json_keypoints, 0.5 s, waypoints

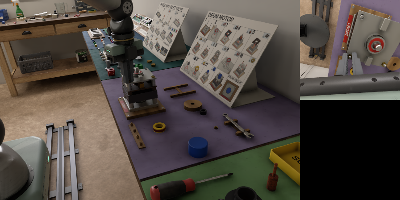R 439 183 135, 0 0 -100, 94 34 0, 9. Camera 300 -566 442, 24 86 -46, 95 -30 -7
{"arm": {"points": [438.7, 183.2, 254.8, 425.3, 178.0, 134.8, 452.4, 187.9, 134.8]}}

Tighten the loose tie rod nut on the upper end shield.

{"arm": {"points": [438.5, 184.4, 255.0, 429.1, 188.2, 135.0, 447.4, 180.0, 135.0]}}
